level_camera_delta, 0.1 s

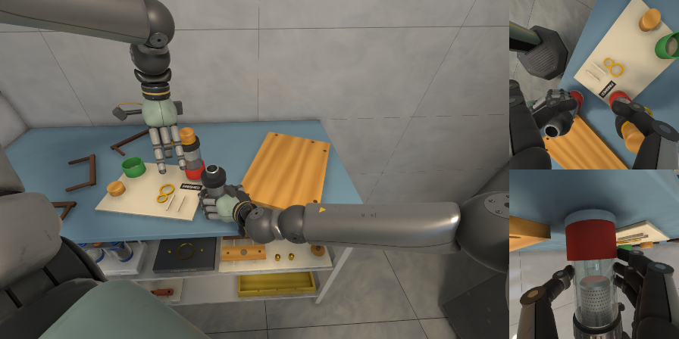R -113 508 438, -56 41 72, -79 0 -61, 54, tips 0 -37 144, 23 39 146, 0 35 147, -23 33 146. L -239 373 473, -9 99 -14, -46 8 88, 47, tips 0 34 129, 23 -103 129, 0 -31 131, -23 -103 129. Base. Camera 1384, 0 68 73, 100 0 0

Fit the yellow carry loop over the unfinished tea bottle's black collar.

R500500500500500500485t500532491i500485498m500479495r500480495 L485527504499472500497t500501501i500501500m500500499r500501500 B500500500
